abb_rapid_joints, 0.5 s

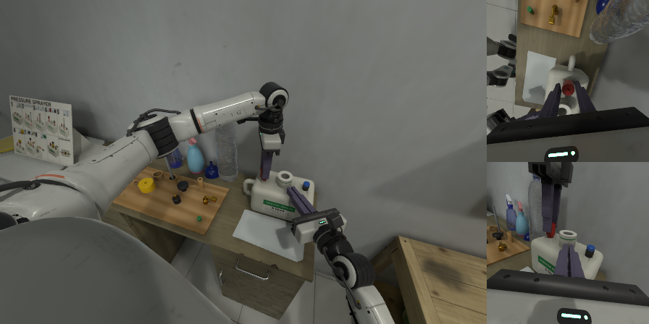R joints 18 4 -42 90 -143 21 -21, 545 144 144, 63 76 -16, 77 -63 0, 3. L joints 75 36 -67 76 -105 100 163, 554 254 169, 0 1 -100, 80 60 0, 35. Torso joints 365. Base. Head 36 40. Camera 138 49 594, 62 44 -64, 58 -81 0
T_ROB_R: MoveAbsJ [18.3,4.5,-42.3,90.0,-143.1,21.1,-21.2], vmax, fine, tool0;
T_ROB_R: g_MoveTo 3.3;
T_ROB_L: MoveAbsJ [75.0,36.4,-67.3,75.9,-105.4,100.4,162.9], vmax, fine, tool0;
T_ROB_L: g_MoveTo 35.1;
Set_torso [364.9];
Set_base [0.0,0.0,0.0];
Set_head [35.5,40.0];

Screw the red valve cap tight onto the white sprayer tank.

T_ROB_R: MoveAbsJ [18.2,4.4,-42.2,89.4,-143.5,22.3,-21.1], vmax, fine, tool0;
T_ROB_R: g_MoveTo 6.6;
T_ROB_L: MoveAbsJ [75.3,36.5,-67.8,75.9,-105.1,100.1,155.9], vmax, fine, tool0;
T_ROB_L: g_MoveTo 0.1;
Set_head [35.4,40.1];
